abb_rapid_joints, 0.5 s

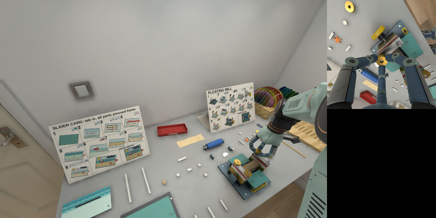R joints 38 21 97 7 54 -166, 381 -304 135, 0 0 -100, -55 83 0, 21, tips 0 -18 145, 17 9 145, -15 10 145. Torso joints 227. Base. Camera 62 201 668, 79 -8 -60, -10 -100 0
MoveAbsJ [38.2,20.9,97.4,7.4,54.0,-165.6], vmax, fine, tool0;
g_MoveTo 21.3;
Set_thumb [0.0,-18.5,145.0];
Set_index [16.5,9.3,145.2];
Set_middle [-15.4,10.2,145.5];
Set_torso [226.5];
Set_base [0.0,0.0,0.0];

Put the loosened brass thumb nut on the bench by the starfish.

MoveAbsJ [38.3,20.3,97.0,7.4,55.0,-164.9], vmax, fine, tool0;
g_MoveTo 6.2;
Set_thumb [0.0,-11.4,142.0];
Set_index [4.3,3.2,139.2];
Set_middle [-3.6,5.9,139.5];
Set_base [-0.1,0.1,0.0];
